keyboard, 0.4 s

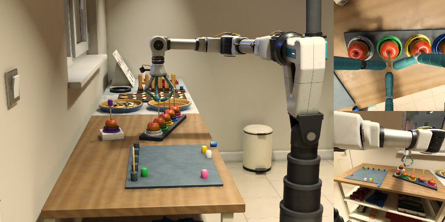R -44 442 2093, 0 100 1, 74 -1 67, 14, tips 0 -13 167, 12 7 167, -12 7 167. Base. Camera 1379, 0 22 98, 100 1 0

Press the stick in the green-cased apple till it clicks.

> r1
